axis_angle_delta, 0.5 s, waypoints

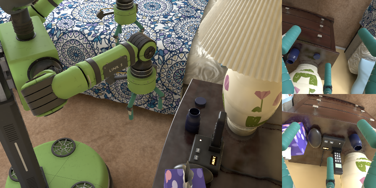R 298 -419 245, 0 0 -100, 0 100 0, 102. L 408 -65 256, 0 0 -100, 0 100 0, 102. Camera -26 -1067 969, 33 66 -68, 89 -45 0

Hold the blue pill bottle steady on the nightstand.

right position: -0.6 -1.8 -4.5; rotation: 0.28 -0.05 0.96 14.3; gripper: 10.2
left position: 0.0 0.0 0.0
